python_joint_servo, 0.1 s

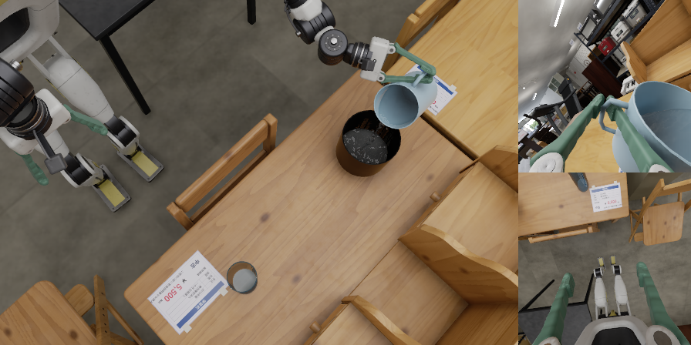R joints 156 7 -99 105 -75 39 -170, 434 -23 499, 0 0 -100, 0 -100 0, 124. L joints 93 56 -119 60 39 -38 -130, 784 721 291, 89 46 0, 27 -53 -80, 3. Torso joints 485. Camera 882 36 1278, -21 20 -96, 70 71 -1
right.servo_j([2.726, 0.120, -1.724, 1.833, -1.306, 0.675, -2.963])
right.gripper.move(0.124)
left.servo_j([1.631, 0.977, -2.073, 1.051, 0.682, -0.669, -2.276])
left.gripper.move(0.003)
torso.move(0.485)

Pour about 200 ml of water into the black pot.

right.servo_j([2.726, 0.123, -1.722, 1.838, -1.306, 0.673, -2.960])
left.servo_j([1.641, 1.010, -2.028, 1.079, 0.606, -0.634, -2.199])
left.gripper.move(0.000)
